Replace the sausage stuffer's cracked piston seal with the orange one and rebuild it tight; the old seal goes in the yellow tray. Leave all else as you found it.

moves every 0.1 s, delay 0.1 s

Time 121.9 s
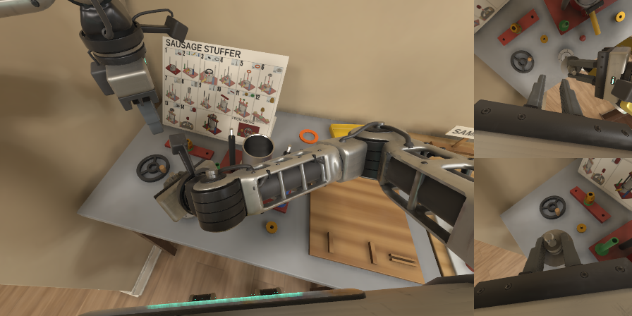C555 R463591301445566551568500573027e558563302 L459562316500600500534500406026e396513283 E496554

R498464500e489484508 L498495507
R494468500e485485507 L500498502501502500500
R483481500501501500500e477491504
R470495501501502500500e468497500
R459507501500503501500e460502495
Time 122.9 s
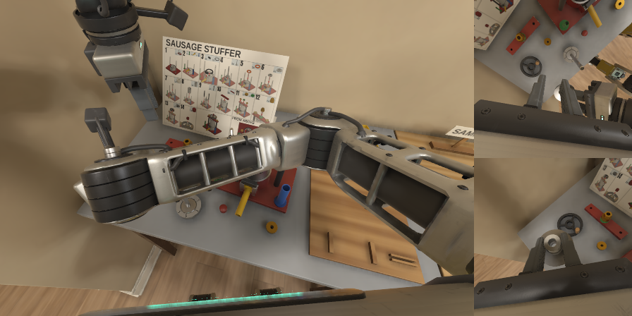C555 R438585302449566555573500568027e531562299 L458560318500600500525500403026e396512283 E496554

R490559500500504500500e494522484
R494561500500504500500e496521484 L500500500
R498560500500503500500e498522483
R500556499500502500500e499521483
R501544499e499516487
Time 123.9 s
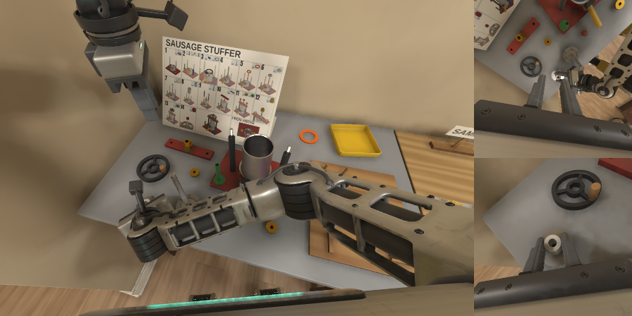C555 R434629302453566559578500562027e528576287 L458561318500600500525500403026e396512283 E496554

R500500500
hold
R500500500500500500523 L500501499
L501503496500498500500
R501500499 L503507490500494500474
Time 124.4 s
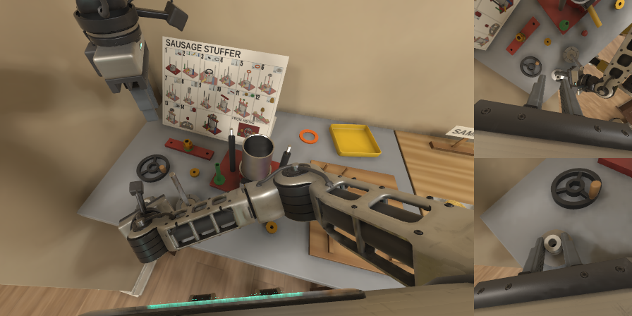C555 R434629302454566559579500562042e527576286 L458561318500600500525500403026e396512283 E496554

R503495496 L506514481500485500500
R507489492 L508520473500477500500
R511479486 L510524469500470500500
R516472480500499500536 L510526469500467500500
R523466474499496499500e516493513 L508529475500470500500
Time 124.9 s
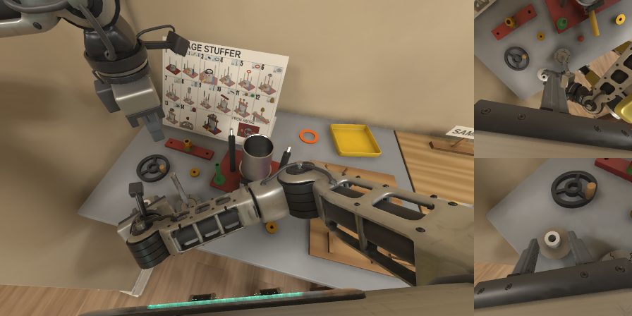C555 R437624298454566559579500562050e530576288 L462569307500600501555501416000e395515282 E496554

R531466471498494498500e521491516 L505531484500476500500
R538477474498492498500e529493515 L502525493499486499500
R543490479498490498500 L501516498
R547500490500489499500 L500508500500499500500
R548505501501489500500e559487513
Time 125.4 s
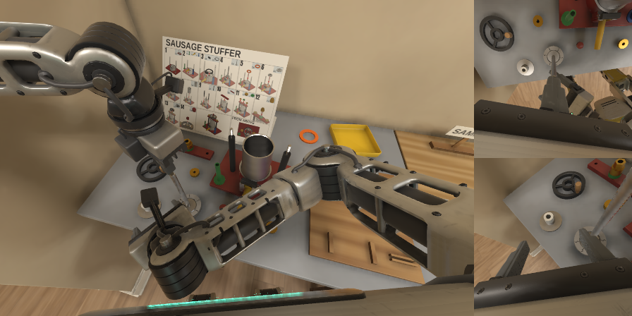C555 R454610285448569551570500571086e544573295 L464582300500600500580500440000e395520283 E496554

R541505515501490501500e558479512
R530502525501492502500e550477508
R514506525501495502500e531484504
R500512518501497501500
R492515512
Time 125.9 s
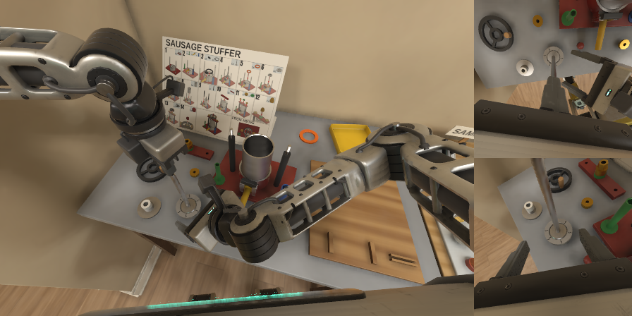C555 R472612293439566543558500581086e570564300 L464583300500600500580500441000e395520283 E496554

R491513507
R495507504
hold
hold
hold
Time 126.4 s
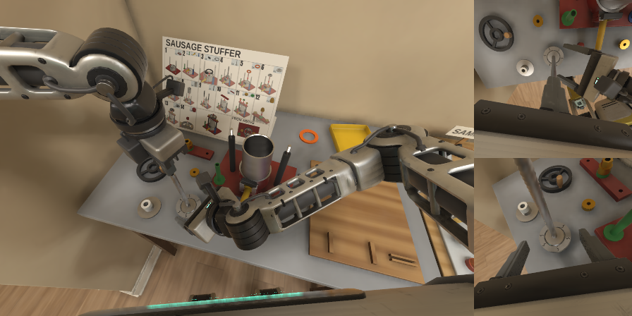C555 R469617296438566543557500582086e568566300 L464583300500600500580500441000e395520283 E496554

R496506503 L500503500
R492512506 L500506500
R488517508500499500500 L500506500
R487519509 L500505500
R490515508
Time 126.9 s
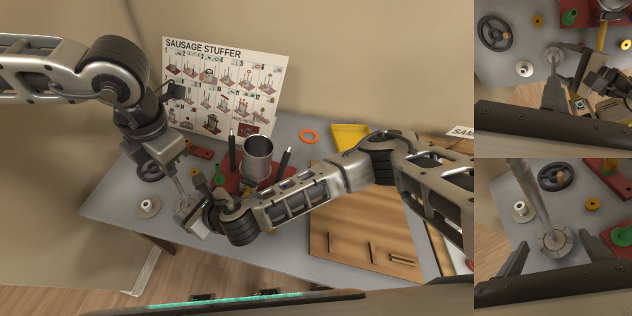C555 R465623299438566543557500582086e566568299 L465585300500600500580500441000e395521284 E496554

R494510505
R497505502
R499502501
hold
hold
R500500500500500500468
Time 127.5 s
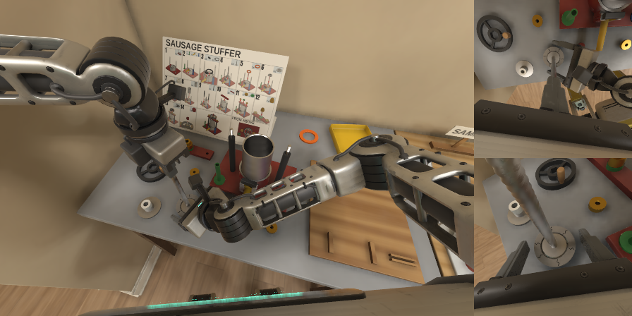C555 R463627301438566543557500582086e563570298 L465585300500600500580500441000e395521284 E496554

hold
hold
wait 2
R500498500e499496503 L500503500
R500497500 L500505500
R500494500 L500506500
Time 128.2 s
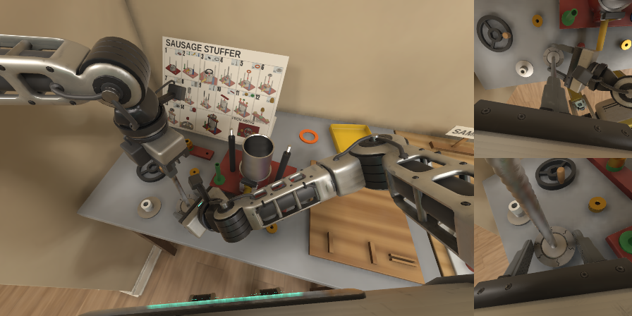C555 R463627301438566543557500582068e563569298 L465585300500600500580500441000e395521284 E496554

R500491500 L500508500
R499489500 L500510500
R500490500 L500511499e501502501
R501495501
R500495502
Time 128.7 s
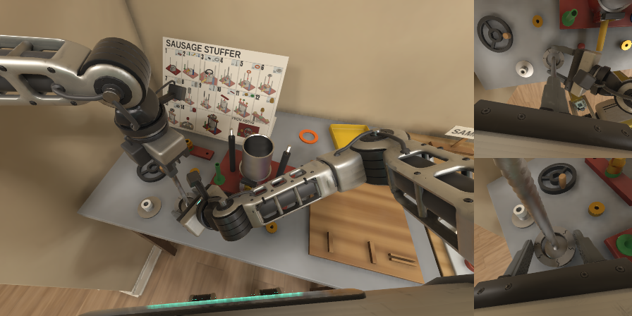C555 R463623301438566543556500583068e563567300 L465585300500600501580500441000e395521284 E496554

R500497501 L500509500
L500506500
L500504500
L500502500
L500501500
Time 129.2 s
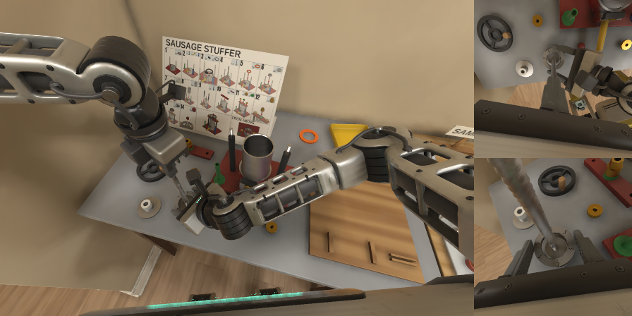C555 R463622301438566543556500583068e563567300 L464585300500600500580500441000e395520284 E496554

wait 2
R503503498
R507506496
R507508495
R505508496
R503506498
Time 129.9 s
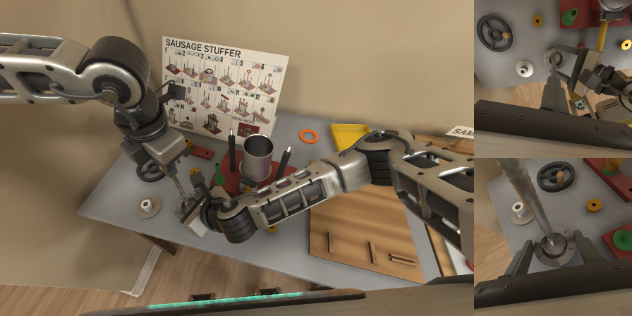C555 R465624300438566543557500583068e565568299 L464585300500600500580500441000e395520284 E496554

R501503499500500500511
hold
hold
hold
hold
R501502500
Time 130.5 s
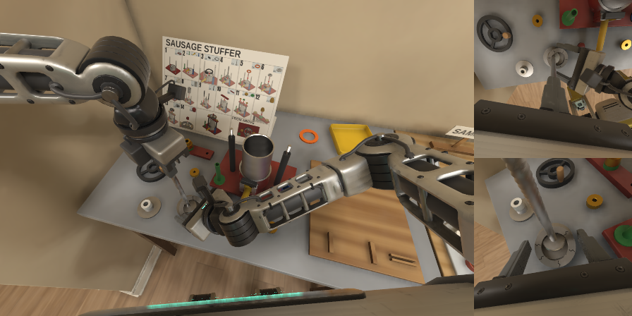C555 R466625299438566543557500582079e565569298 L465585300500600500580500441000e395520284 E496554

R502504499
R502506499
R502506499
hold
hold
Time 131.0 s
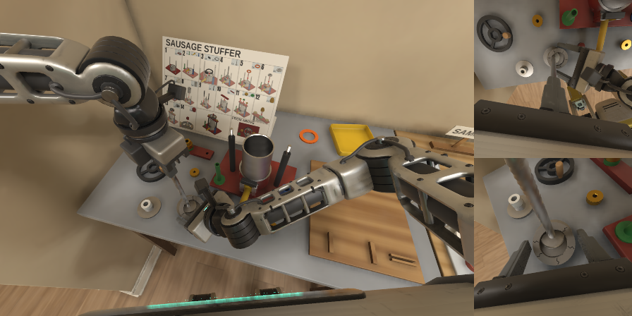C555 R467627299438566543557500582079e566570297 L465585300500600500580500441000e395520284 E496554

R500500500
R500500500500500500474
hold
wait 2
R500499500
R500496500e499495503
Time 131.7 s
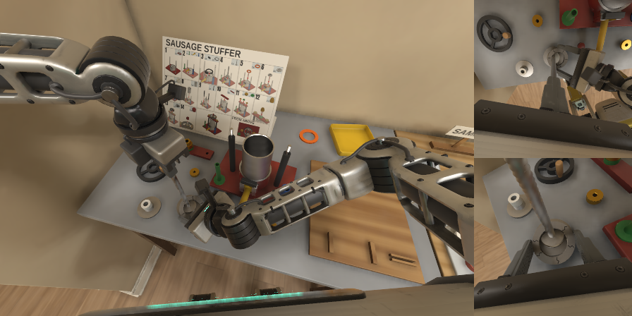C555 R467627298438566543557500582069e566570297 L465585300500600500580500441000e395520284 E496554

R498492501
R494488504
R491485505
R494492504
R496495503
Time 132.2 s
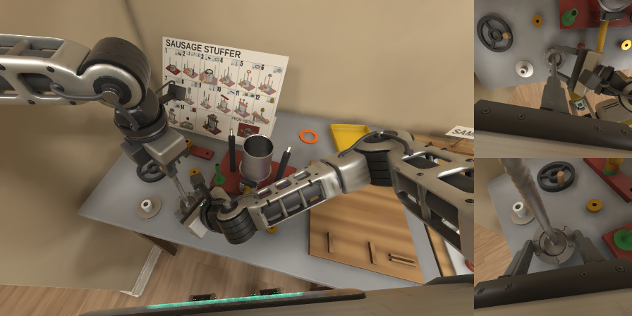C555 R464623300438566543556500583069e564568299 L465585300500600500580500441000e395521284 E496554

hold
hold
hold
R500493500 L500495499
R500483500 L500488500500501500500
R500472500e500484509 L499476504500508500500
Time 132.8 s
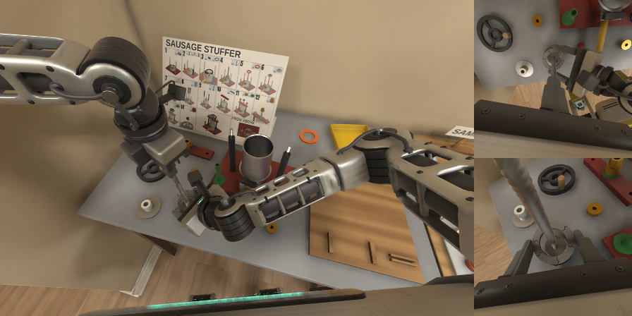C555 R464620300438566543557500582069e564566300 L465584300500600500580500440000e395520283 E496554

R500466500e499480511 L497467511500517500500
R500462500e499479511 L493465521500526500500
R500461500e499479510 L491468529500532500500
R500461500e499477510 L490472532500532500500
R500461500e498477509 L491475530500528501500
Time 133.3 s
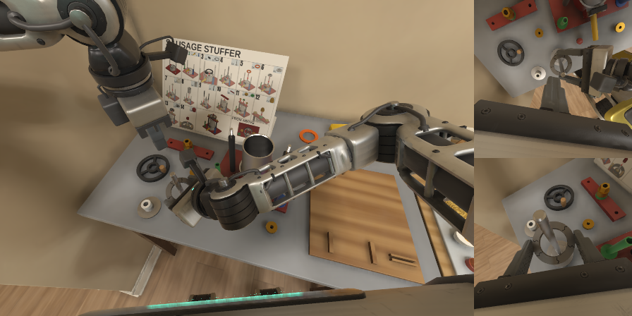C555 R464601300438566543557500582069e563554306 L461567310501600500550500413000e395514282 E496554

R500461500e498477508 L493481522500519501500
R500462500e498477507 L496489514500510500500
R500465501500501500500e497478506 L498495507
R503470502500502500500e499482504
R515479508500504500500e513486501
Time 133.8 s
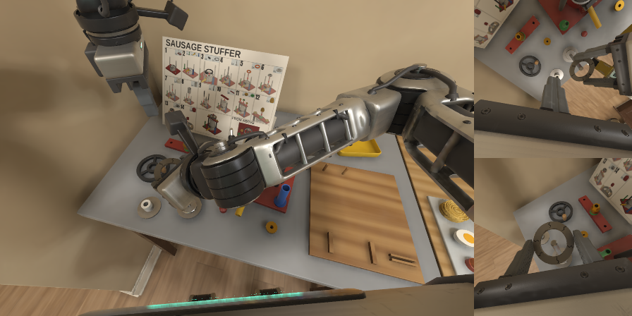C555 R464583300438566543557500582058e562544309 L459560318500600500527500404000e396512283 E496554

R529488515500507500500e527492497
R531495516500508501500e530496495
R517499509500505501500
hold
hold
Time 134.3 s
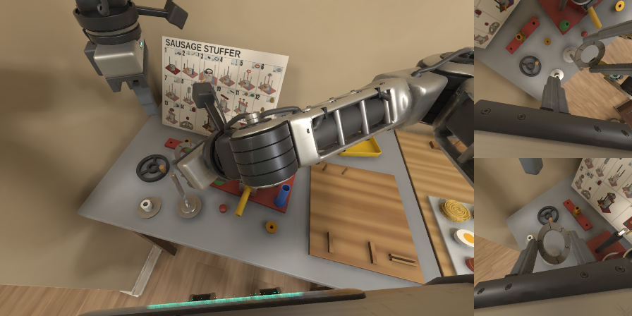C555 R474576306442566549565500576054e572540308 L459560318500600500528500404000e396512283 E496554

R518502510500506499500
R538503520500512499500
R552506526500517500500e541501484
R558509528500521500500e543500481
R561511530500524500500
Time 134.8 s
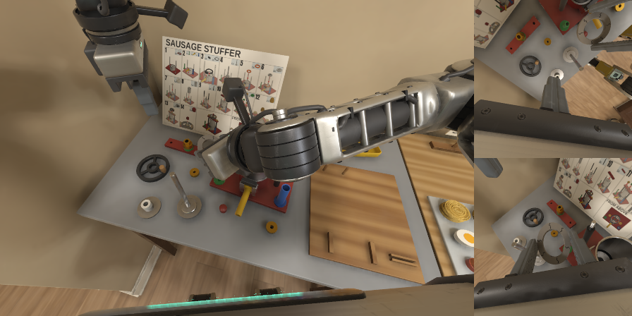C555 R491578315453566559578500562054e588540302 L459560318500600500528500404000e396512283 E496554

R562511530500525500500
R562511530500526500500 L500500501
R562511529500528500500e526500479
R562511529500529499500e522499482
R562511528500529499500e517499484
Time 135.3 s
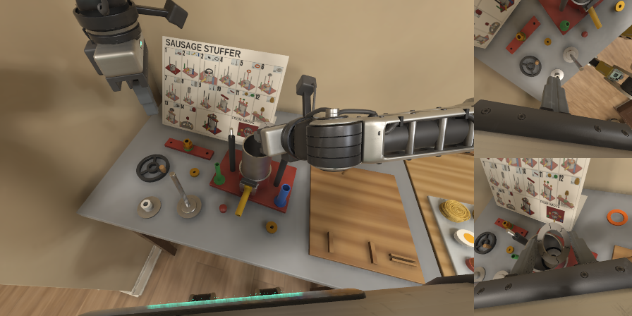C555 R524584331486566574598500518054e605542290 L459560319500600500528500404000e396512283 E496554

R563511527500529500500e514499485
R563510526500529500500e512499487
R562511526500529499500e509499491
R562511525500528499500
R562511525500527500500
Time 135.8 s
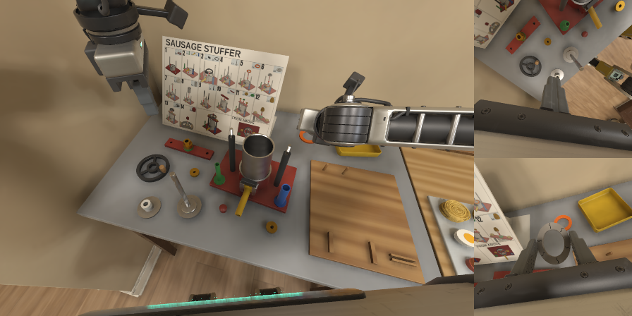C555 R555589344522566572595500470054e610541285 L459560318500600500528500404000e396512283 E496554

R561511524501526500500
R560514524500525500500
R558516524500523500500e497502503
R556521523500521500500e494504506
R552526521500518500500e491506509
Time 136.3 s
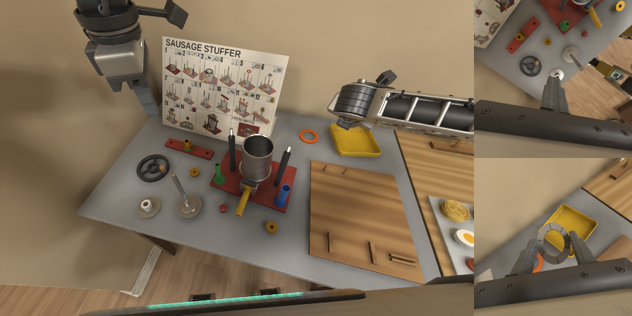C555 R588597358553566553571500429054e611543283 L459560319500600500528500404000e396512283 E496554

R541534516500515500500
R527538511500511500500
R512532506500506500500
R502522502
R498511500501500500500
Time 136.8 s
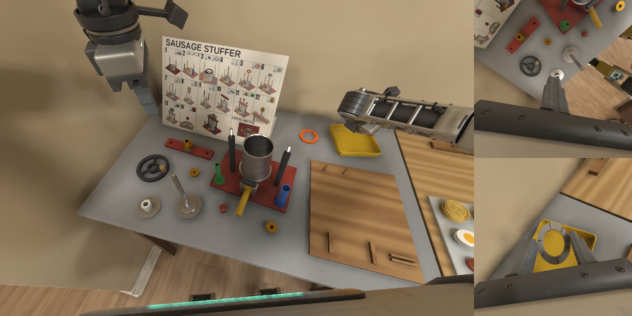C555 R607613365565566537550499414054e605549287 L459560318500600500528500404000e396512283 E496554

R499504500
hold
hold
R498508500
R498516501
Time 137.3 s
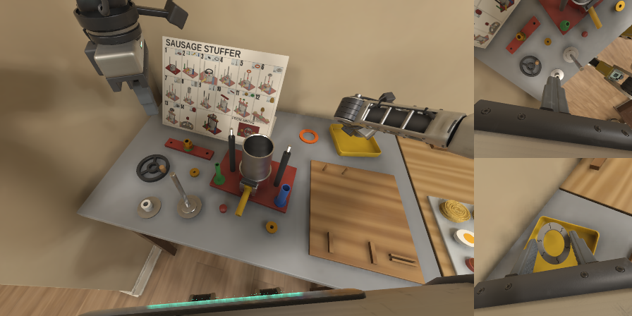C555 R607616366565566538550500414054e604550288 L459560319500600500528500404000e396512283 E496554

R497523501
R497525500
R498520500
R500512500500500500529
R500505500
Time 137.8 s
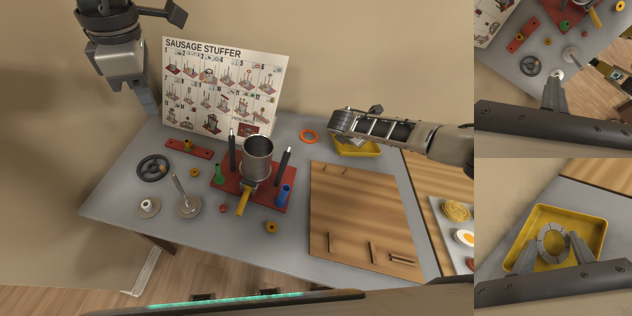C555 R606627366565566538550500414054e600556289 L459560318500600500528500404000e396512283 E496554

hold
hold
hold
R496495498
R492489495
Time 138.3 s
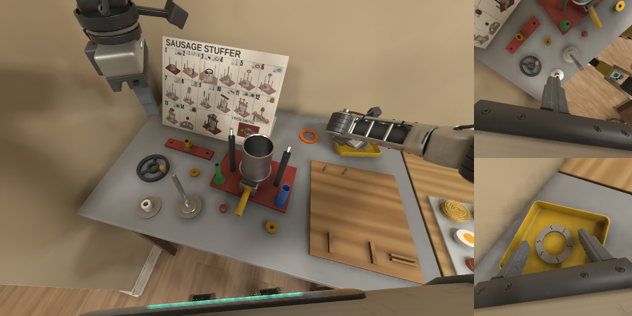C555 R606628366565566538550500414083e599557289 L459560318500600500528500404000e396512283 E496554

R485480492e507489499
R479473489500499500503e509486499
R470468487500496500500e509485499
R463468487500492500500e507489499
R457477493500489499500e499495503
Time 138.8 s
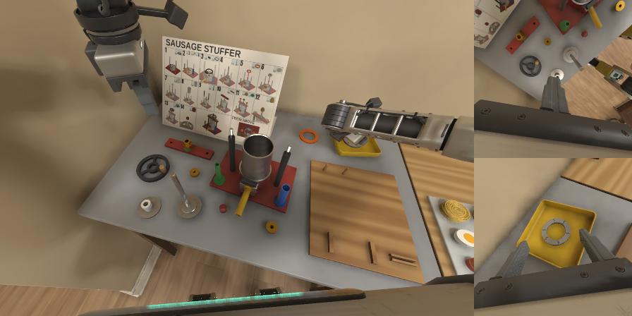C555 R594615360563566541554500416086e603551288 L459560318500600500528500404000e396512283 E496554

R452489498499488499500e490501509
R446499503499487500500e482505514
R444504505500486500500e478508515
R452507506500489500500e477508514
R464511508500492500500
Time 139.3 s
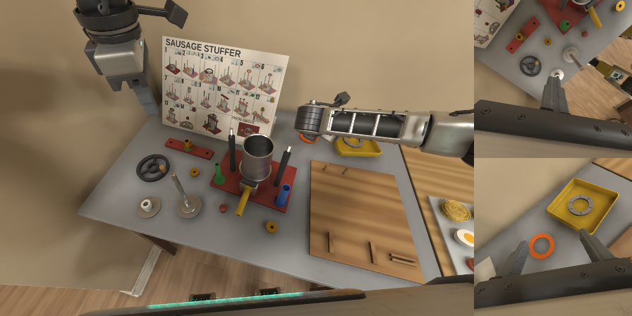C555 R567611360552566554572500431086e597551293 L459560318500600500528500404000e396512283 E496554

R483517512500495500500
R499520513500497500500
R506518512
R506513509500499501500
R504507505
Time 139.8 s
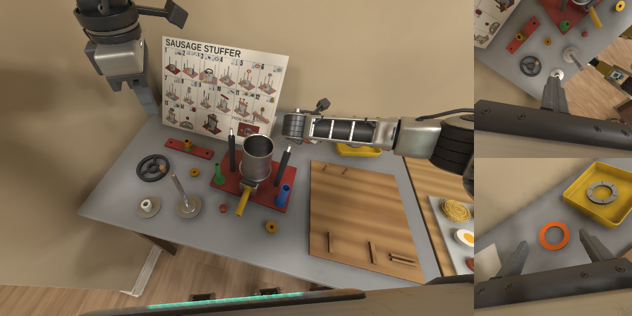C555 R562620366549566557577499436086e590556296 L459560318500600500528500404000e396512283 E496554

hold
hold
hold
R503505504
R506511508
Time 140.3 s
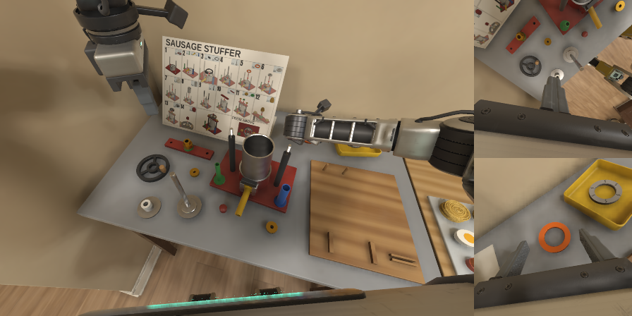C555 R563621367548566558577500436086e590557296 L459560319500600500528500404000e396512283 E496554

R509517511
R511519512
R509516510
R505510507
R502505503
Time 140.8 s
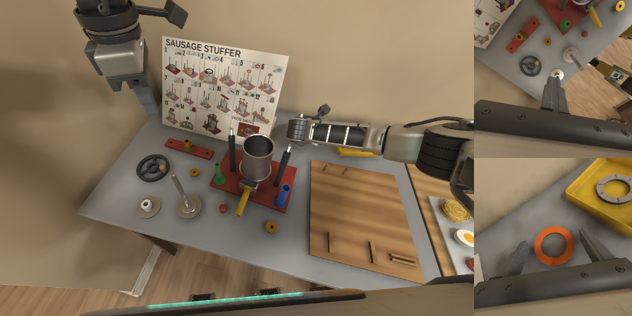C555 R567630372548566558577500436086e587560296 L459560318500600500528500404000e396512283 E496554

R501501501500500500469e499497502
hold
hold
hold
hold
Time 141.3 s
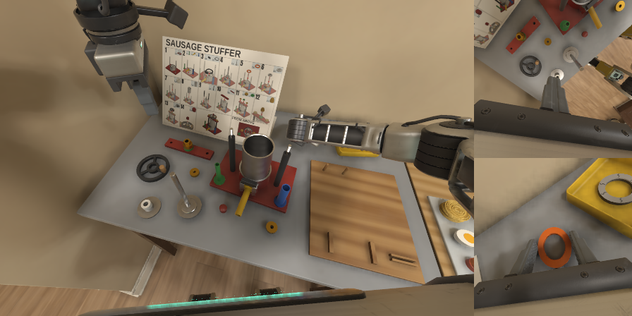C555 R567630373548566558577500436056e586560296 L459560319500600500528500404000e396512283 E496554

R500496500
R500489500500499500500
R499479500500497500500
R497470498500494500500
R489460493500487500500
R480453487500480500500e530473490
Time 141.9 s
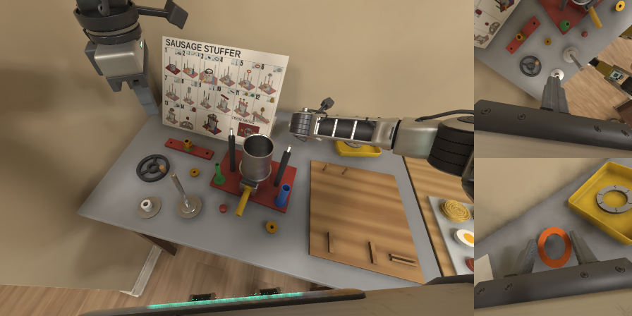C555 R566620372544566561581500442056e594553295 L459560318500600500528500404000e396512283 E496554

R471453479500474500500e531472487
R464457473500471500500e528476485
R459463468500469500500e524480484
R456466465500468500500e520481485
R453470463500468500500
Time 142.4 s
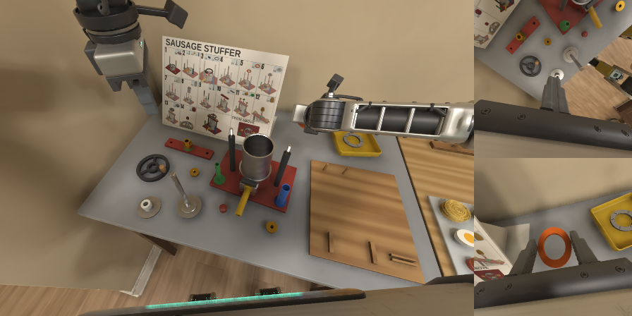C555 R551599360513566574599500483056e606543289 L459560319500600500528500404000e396512283 E496554

R452472463500468500500
R450473464500469500500
R449475463500471500500
R448477464500473500500e493487510
R448477465500475500500
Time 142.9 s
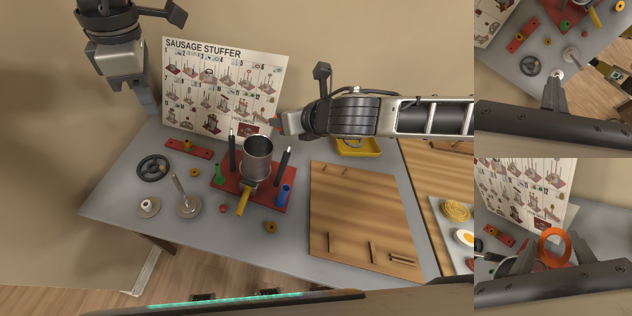C555 R523582338468566568590500543056e610535287 L459560319500600500528500404000e396512283 E496554

R447479465499478500500
R447480466499481500500
R447481467500484500500e467490529
R447482469500486500500e459488530
R446486469500489500500e451491530
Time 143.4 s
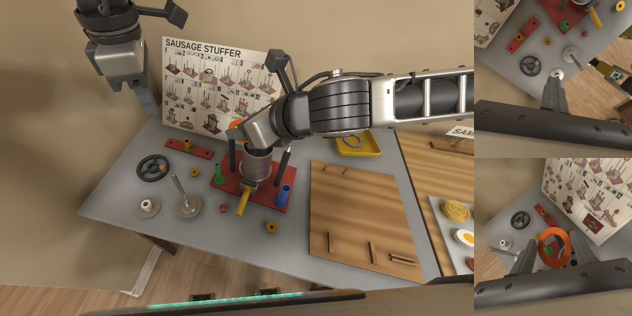C555 R497572321447566553570500571056e598531297 L459560318500600500528500404000e396512283 E496554

R446489469500491501500e445496527
R447496470500493501500e441500523
R451505472500495500500
R462518479500497500500
R476527486
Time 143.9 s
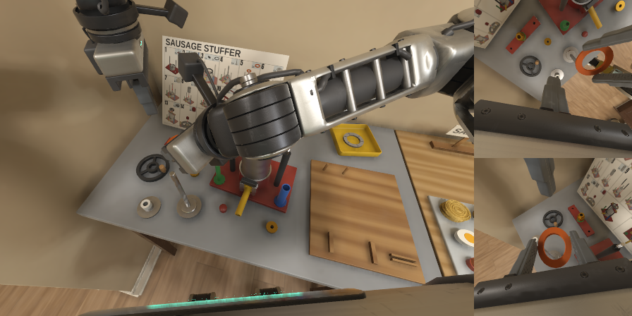C555 R469568305439566544558499581056e568529310 L459560318500600500528500404000e396512283 E496554

R489526493500499501500
R497519497
R500510500
hold
R500500500
